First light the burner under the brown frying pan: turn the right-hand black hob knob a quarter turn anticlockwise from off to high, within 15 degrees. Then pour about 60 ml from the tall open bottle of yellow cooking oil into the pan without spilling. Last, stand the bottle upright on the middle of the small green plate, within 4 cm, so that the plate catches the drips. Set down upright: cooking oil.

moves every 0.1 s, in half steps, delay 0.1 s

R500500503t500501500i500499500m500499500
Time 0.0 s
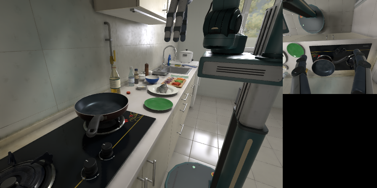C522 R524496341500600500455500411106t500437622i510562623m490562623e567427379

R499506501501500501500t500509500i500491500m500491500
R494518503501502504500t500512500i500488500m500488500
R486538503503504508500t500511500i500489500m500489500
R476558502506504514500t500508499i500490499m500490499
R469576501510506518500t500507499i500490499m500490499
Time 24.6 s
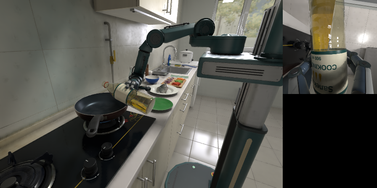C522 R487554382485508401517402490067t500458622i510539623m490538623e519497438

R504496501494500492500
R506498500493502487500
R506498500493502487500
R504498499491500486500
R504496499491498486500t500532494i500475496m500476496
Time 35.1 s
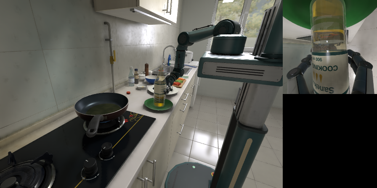C522 R532576458434540436569499428085t500449622i510549624m490548623e575496487

R519494515i500510499
R526494522
R535492530
R542488537i500501500e548496513
R549478547
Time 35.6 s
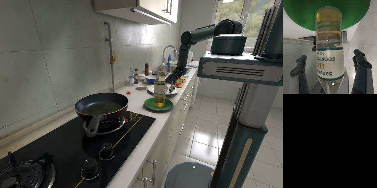C522 R539574464434540437569499428106t500436622i510563623m490562623e581495490

R553470548500498500500
R549468544
R540472539
R527478526
R516486515
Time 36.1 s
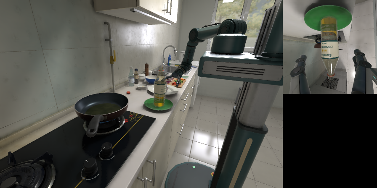C522 R551567477434540436569499428106t500436622i510563623m490562623e594490494

R507494504
hold
hold
hold
hold
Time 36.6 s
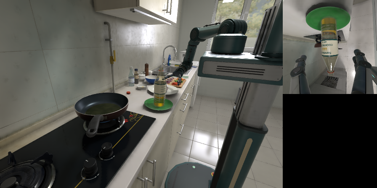C522 R553565478434539436569499428106t500436622i510563623m490562623e597489495

hold
R497500500
hold
hold
hold
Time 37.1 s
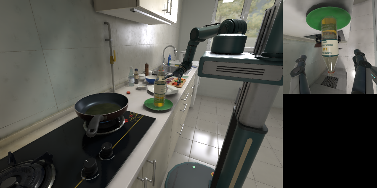C522 R553566478434539436570499428106t500436622i510563623m490562623e596489495

hold
hold
hold
hold
hold
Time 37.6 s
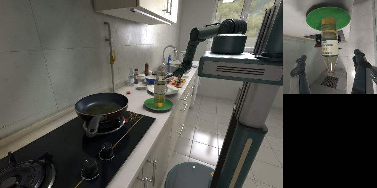C522 R553566478434539436570499428106t500436622i510563623m490562623e596489495

hold
hold
hold
hold
hold
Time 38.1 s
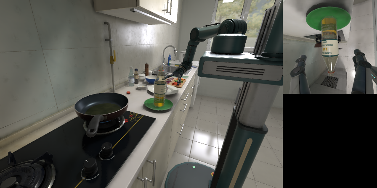C522 R553566478434539436570499428106t500436622i510563623m490562623e596489495

hold
hold
hold
hold
hold
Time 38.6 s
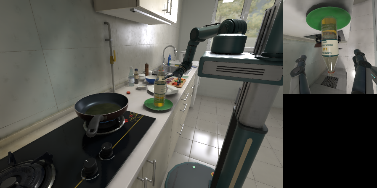C522 R553566478434539436570499428106t500436622i510563623m490562623e596489495

done
